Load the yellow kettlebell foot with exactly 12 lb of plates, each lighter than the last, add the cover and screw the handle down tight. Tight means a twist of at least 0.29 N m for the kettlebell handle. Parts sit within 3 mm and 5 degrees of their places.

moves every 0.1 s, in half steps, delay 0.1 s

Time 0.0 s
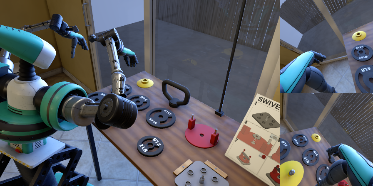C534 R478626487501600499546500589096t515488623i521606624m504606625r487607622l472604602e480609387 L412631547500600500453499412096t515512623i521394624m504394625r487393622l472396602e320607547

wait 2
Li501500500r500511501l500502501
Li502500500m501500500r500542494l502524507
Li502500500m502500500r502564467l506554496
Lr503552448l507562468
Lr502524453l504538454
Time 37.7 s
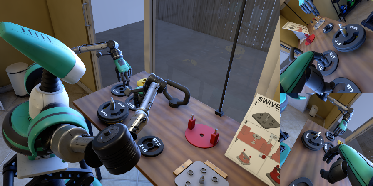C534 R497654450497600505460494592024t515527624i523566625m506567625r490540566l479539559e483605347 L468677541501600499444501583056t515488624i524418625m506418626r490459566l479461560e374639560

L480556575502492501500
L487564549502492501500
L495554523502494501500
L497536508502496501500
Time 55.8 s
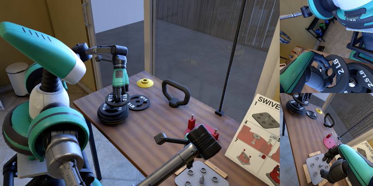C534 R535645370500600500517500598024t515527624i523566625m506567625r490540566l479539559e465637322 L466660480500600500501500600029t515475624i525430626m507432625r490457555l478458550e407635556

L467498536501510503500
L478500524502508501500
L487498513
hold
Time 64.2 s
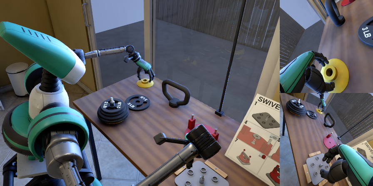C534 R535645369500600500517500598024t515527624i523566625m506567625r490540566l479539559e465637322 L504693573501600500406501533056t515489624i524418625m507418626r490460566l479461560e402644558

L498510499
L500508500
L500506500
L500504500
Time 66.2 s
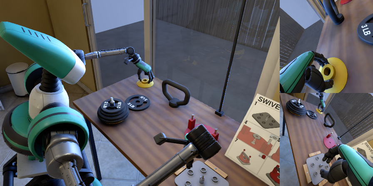C534 R535645369500600500517500598024t515527624i523566625m506567625r490540566l479539559e465637322 L503696573500600500406500534039t514481624i524426625m506427625r490460563l479461557e402645557

L497464493500512500500i498521494r500500497l500500498
L494446484500520500500t504461486r500500497l500500498
L483436460500526500500
L471436438500532500500r500499497l500499498
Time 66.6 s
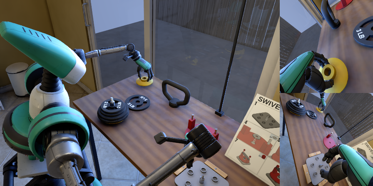C534 R535645370500600500517500598024t515527624i523566625m506567625r490540566l479539559e465637322 L502688569500600500411500546039t515482624i524427625m505428625r490460559l479460554e402643558

L462442418500536500500e468482508
L456448407500538500500e464482508
L453454400499540502500r499499498l500499498e468486505
L453450400497540501500e472488503
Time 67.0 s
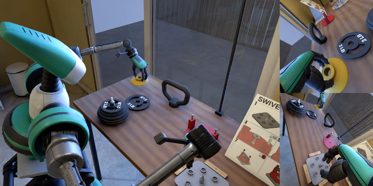C534 R535645370500600500517500598024t515527624i523566625m506567625r490540566l479539559e465637322 L492678551500600501427499568039t515482624i525427625m505428625r490459557l479459552e395640559

L454450399497540501500
L454450399499538502500i497520494r500498499
L453452400499538502500
L454452401497540501500
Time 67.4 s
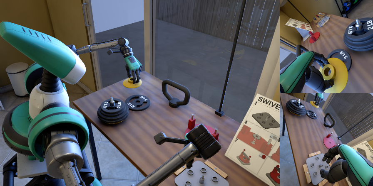C534 R535645370500600500517500598024t515527624i523566625m506567625r490540566l479539559e465637322 L482669531500600501449499586039t515481624i524427625m505428625r490457556l478459551e391638560

L454454401497540501500
L454454399500540500500e513486499
L453460400500540500500e516486498
L453466400499540502500e523490498
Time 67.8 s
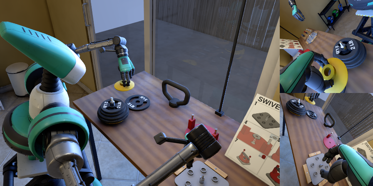C534 R535645370500600500517500598024t515527624i523566625m506567625r490540566l479539559e465636322 L472661511501600501476500597039t515481624i524427625m505428625r490457556l478459551e393636560

L457480405499538502500e528496497
L461492413499534502500e528500497
R500498500 L467498426499530502500e529500495
L473500442499524502500e524500496
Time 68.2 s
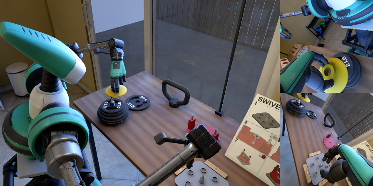C534 R535645370500600500517500598024t515527624i523566625m506567625r490540566l479539559e465637322 L463659493500600501501499600039t515481624i524427625m505428625r490457556l478459551e399635559

L482498462497516501500
L489498476497508501500
L493498488500504500500
hold
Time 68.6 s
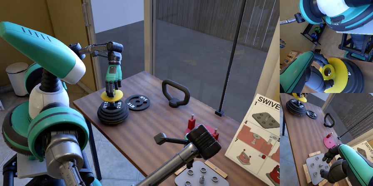C534 R535645370500600500517500598024t515527624i523566625m506567625r490540566l479539559e465637322 L460660488500600500509500600039t515481624i524427625m505428625r490457556l478459551e401636558

hold
L500494500
hold
L497498498
L496502495
L498508496
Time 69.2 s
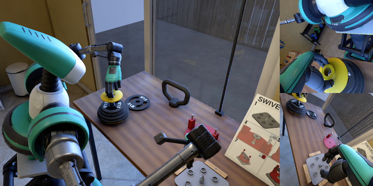C534 R535645370500600500517500598024t515527624i523566625m506567625r490540566l479539559e465637322 L460660487500600500509500600039t515481624i524427625m505428625r490457556l478459551e401636558

L497516498
L498522499
L498526499t502461486i498521494m500519493
L500528500
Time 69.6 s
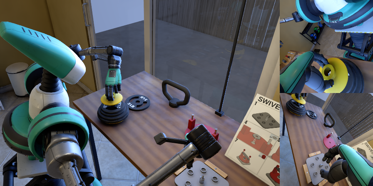C534 R535645370500600500517500598024t515527624i523566625m506567625r490540566l479539559e465637322 L460666487500600500509500600039t515481624i524427625m505428625r490457556l478459551e400638558

L500528500
L498526499
L498522499
L498514499
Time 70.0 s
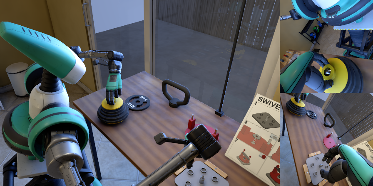C534 R535645370500600500517500598024t515527624i523566625m506567625r490540566l479539559e465637322 L460672487500600500509500600039t514481624i524427625m506428626r490457556l478459551e399640558

L498506499
hold
L500496500
L500496500
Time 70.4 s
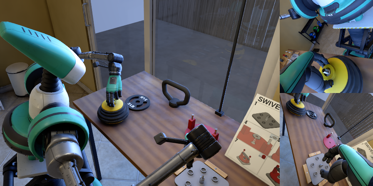C534 R535645370500600500517500598024t515527624i523566625m506567625r490540566l479539559e465637322 L460674487500600500509500600039t514481624i524427625m506428626r490457556l478459551e399641559

hold
L498500499t503470491i498516496m500515495
Lt501489498i499505499m500505499
Lt500501500i500499500m500499500
Lt500501500i500498500
Lt500501500i500498500m500498500
Lt500501500i500498500m500498500
Lt500505500i500495500m500494500r500501501l500501501
L500498500t501509500i500490500m500488500r500501502l501502503
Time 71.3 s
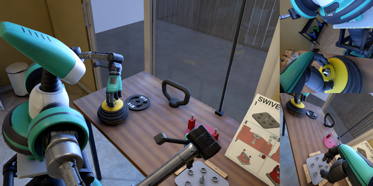C534 R535645370500600500517500598024t515527624i523566625m506567625r490540566l479539559e465637322 L460674487500600500509500600046t513485624i524424625m506425626r490457556l478459551e399641559

Li500491500m500486499r500502506l501502505
Lt501504500i500495500m500491499r500501504
Lt501500500m500499500r500503504
L500494500500496500500r500502503l500500502
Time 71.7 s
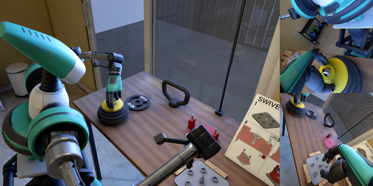C534 R535645369500600500517500598024t515527624i523566625m506567625r490540566l479539559e465637322 L460674487500600500509500600065t514493624i524415626m506412625r490459561l479461556e399641558

L500482500500490500500r500501503
L497464501500480500500r500500502l500500502e483480504
L497448501500470500500r500500502e478472505
L500440500500462500500r500500502l500500502
